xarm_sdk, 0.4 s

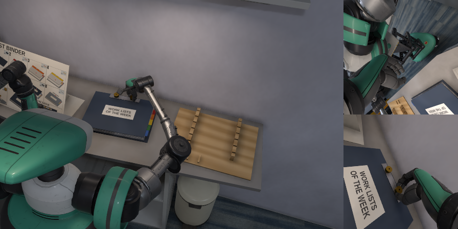R 653 -37 919, 4 4 -100, 75 66 5, 16, tips 14 30 124, 24 61 126, 6 60 125, -10 43 56, -22 42 51. L 300 167 1099, 38 -43 -82, 91 2 41, 12, tips 15 -33 124, 21 -60 125, 4 -60 125, -12 -61 122, -27 -63 109. Base. Camera -311 -416 2050, 62 12 -77, 24 -97 5
right.set_servo_cartesian([652.8, -37.4, 918.7, 177.0, -0.2, 131.2])
right.set_gripper_position(142)
right.move_thumb(14.1, 29.6, 124.1)
right.move_index(23.6, 61.1, 125.7)
right.move_middle(6.1, 60.3, 125.1)
right.move_ring(-9.7, 42.8, 56.0)
right.move_little(-21.8, 41.8, 51.0)
left.set_servo_cartesian([299.6, 166.9, 1099.2, 153.3, 23.7, 79.7])
left.set_gripper_position(104)
left.move_thumb(14.9, -33.4, 124.2)
left.move_index(21.3, -60.3, 124.9)
left.move_middle(3.6, -60.1, 124.9)
left.move_ring(-12.1, -61.3, 121.9)
left.move_little(-27.0, -62.5, 109.1)
base.move(0.0, 0.0, 0.0)

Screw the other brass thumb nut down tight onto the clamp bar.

right.set_servo_cartesian([652.2, -36.6, 918.2, 177.5, 0.2, 105.5])
right.set_gripper_position(13)
right.move_thumb(16.6, 47.4, 118.5)
right.move_index(21.9, 51.0, 122.8)
right.move_middle(5.6, 54.6, 122.8)
right.move_ring(-10.2, 42.3, 56.1)
right.move_little(-21.2, 41.1, 51.3)
left.set_servo_cartesian([299.7, 166.7, 1099.2, 153.3, 23.7, 79.6])
left.move_thumb(14.5, -33.4, 123.9)
left.move_index(21.3, -60.7, 125.7)
left.move_middle(3.6, -60.0, 124.8)
left.move_ring(-11.8, -61.8, 121.7)
left.move_little(-27.1, -62.5, 109.1)
